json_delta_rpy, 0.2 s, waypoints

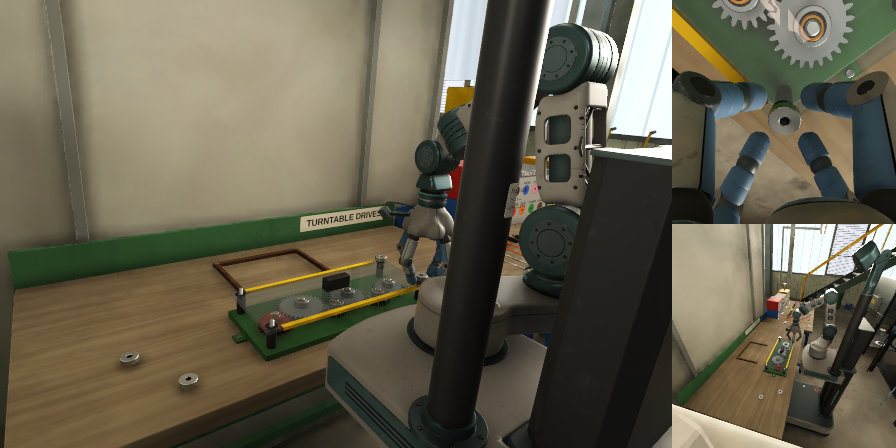R 280 -154 77, 0 0 -100, 9 -100 0, 46, tips 0 -33 157, 32 0 157, 0 32 157, -32 0 157. Base. Camera -290 505 443, 77 -56 -30, -57 -82 6

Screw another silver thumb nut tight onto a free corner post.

{"arm": {"position": {"x": 1.0, "y": 0.0, "z": -0.1}, "rotation": {"roll": 0.0, "pitch": 0.0, "yaw": 28.5}, "grip": 0.29, "thumb": {"thumb_x": 0.0, "thumb_y": 0.7, "thumb_z": 0.3}, "index": {"index_x": -0.2, "index_y": 0.0, "index_z": 0.1}, "middle": {"middle_x": 0.0, "middle_y": -0.2, "middle_z": 0.1}, "ring": {"ring_x": -0.4, "ring_y": 0.0, "ring_z": 0.1}}}
